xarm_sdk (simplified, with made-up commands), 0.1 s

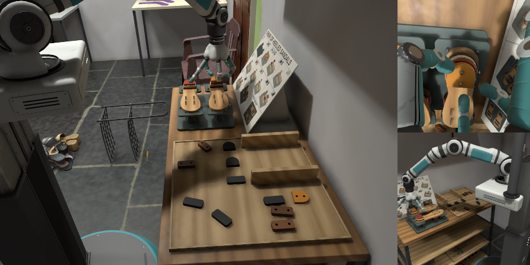R 633 373 914, 0 0 -100, 47 -88 0, 49, tips 0 -33 134, 112 -36 131, 19 26 134, -19 27 134, -111 -36 131. Base. Camera 297 -762 1442, 17 81 -56, 97 -24 -4
arm.set_servo_cartesian([632.5, 372.8, 914.0, 180.0, 0.0, 28.3])
arm.set_gripper_position(265)
arm.move_thumb(0.0, -33.0, 133.9)
arm.move_index(111.5, -36.0, 130.5)
arm.move_middle(19.0, 26.2, 133.6)
arm.move_ring(-19.1, 26.7, 133.7)
arm.move_little(-111.2, -36.2, 130.7)
base.move(0.0, 0.0, 0.0)

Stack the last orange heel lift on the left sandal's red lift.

arm.set_servo_cartesian([630.5, 346.2, 934.2, 180.0, 0.1, 32.3])
arm.set_gripper_position(327)
arm.move_thumb(0.0, -39.6, 141.6)
arm.move_index(112.9, -36.3, 129.1)
arm.move_middle(23.6, 31.8, 141.3)
arm.move_ring(-23.2, 31.8, 141.4)
arm.move_little(-113.0, -37.0, 128.9)
base.move(0.1, 0.0, 0.0)
